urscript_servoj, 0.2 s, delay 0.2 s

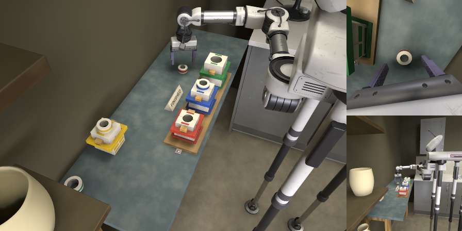R joints 80 101 -90 100 -80 88 -101, 685 -256 64, 0 0 -100, 86 51 0, 88. Torso joints 670. Base. Camera 312 718 830, 27 -61 -74, -92 -40 0
servoj([1.4049, 1.7543, -1.5773, 1.7470, -1.3908, 1.5281, -1.7635])
rq_move(50)
set_torso([0.670])
set_base([0.000, 0.000, 0.0000])

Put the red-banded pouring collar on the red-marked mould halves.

servoj([1.4058, 1.7428, -1.5879, 1.7502, -1.4016, 1.5173, -1.7608])
set_base([0.000, 0.000, -0.0001])
